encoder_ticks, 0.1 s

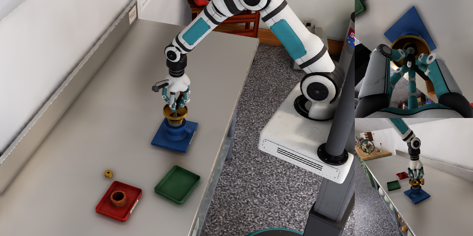R joints -5 38 104 0 37 80, 586 45 162, 0 -1 -100, 26 -97 0, 29, tips 0 -35 145, 13 -4 143, 13 10 144, -13 10 144, -14 -4 143. Torso joints 894. Base. Camera -194 1241 1335, 41 -63 -66, -84 -55 0
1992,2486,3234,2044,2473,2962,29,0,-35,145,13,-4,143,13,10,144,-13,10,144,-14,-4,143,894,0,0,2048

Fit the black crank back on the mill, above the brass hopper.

1991,2486,3234,2041,2472,2965,30,0,-35,145,13,-5,143,13,11,144,-13,11,144,-13,-5,143,893,0,0,2048
